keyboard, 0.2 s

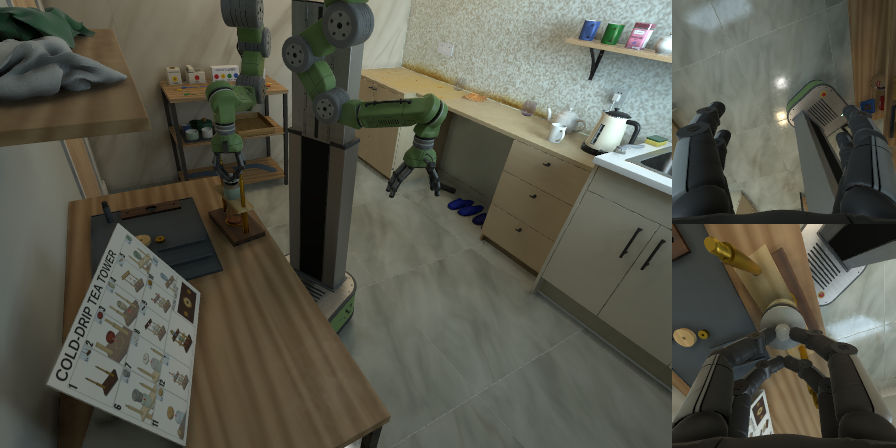R -308 575 1074, 0 100 0, 98 0 17, 13, tips 19 -15 147, 18 13 146, -18 5 145, -18 -6 144. L 281 554 1009, 0 100 0, -99 0 -16, 126, tips 18 74 147, 18 -74 147, -18 -74 147, -18 74 147. Base. Camera 791, 4 57 82, 100 -7 0

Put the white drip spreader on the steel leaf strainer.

R> f1 x13
